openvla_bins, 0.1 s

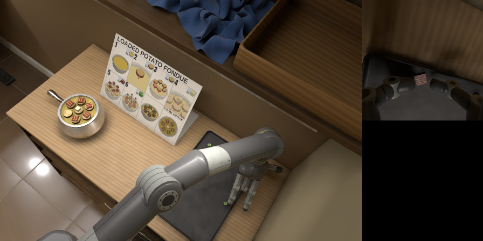R 250 230 1169, -11 57 82, -32 76 -57, 24, tips 0 -25 158, 30 122 159, 0 22 160, -30 124 157. Base. Camera 1923, 8 -49 -87

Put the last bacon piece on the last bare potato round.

128 129 129 128 128 128 40 128 128 128 128 128 128 128 128 128 128 128 128 128 128 128
